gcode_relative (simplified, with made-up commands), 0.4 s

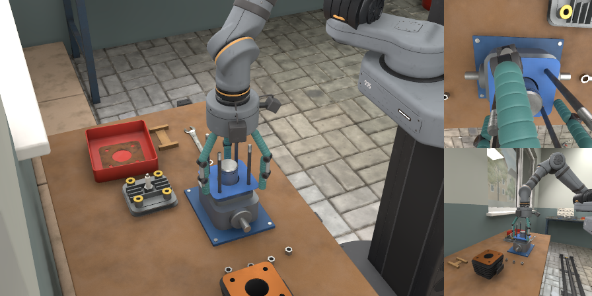R 504 25 91, 0 0 -100, 71 -71 0, 117. Base. Camera 863 844 852, -30 -74 -61, -92 38 0

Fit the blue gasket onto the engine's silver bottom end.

G91 G1 X0.3 Y-1.2 Z-17.4 A0.0 B0.0 C0.0 S102.0
